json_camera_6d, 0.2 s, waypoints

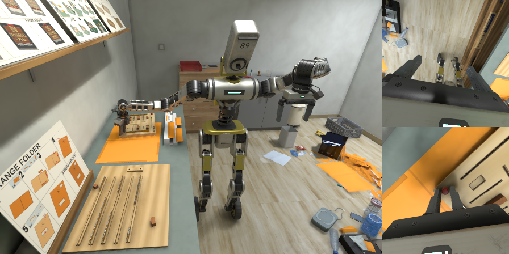R -476 33 1430, -18 84 52, 34 -44 83, 23. L 428 -36 868, -2 88 48, -100 2 -8, 110. Base. Camera 1603, 2 -88 -48
{"right": {"position": [-0.476, 0.033, 1.430], "rotation": [-0.925, -0.323, 0.201, 0.336, -0.445, 0.830], "gripper": 0.023}, "left": {"position": [0.428, -0.036, 0.868], "rotation": [0.077, 0.479, -0.874, -0.997, 0.021, -0.077], "gripper": 0.110}, "base": [0.000, 0.000, 0.000]}

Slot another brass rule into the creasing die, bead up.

{"right": {"position": [-0.476, 0.019, 1.420], "rotation": [-0.928, -0.319, 0.194, 0.328, -0.446, 0.833], "gripper": 0.029}, "left": {"position": [0.428, -0.036, 0.868], "rotation": [0.077, 0.479, -0.874, -0.997, 0.021, -0.077], "gripper": 0.110}, "base": [0.000, 0.000, 0.000]}
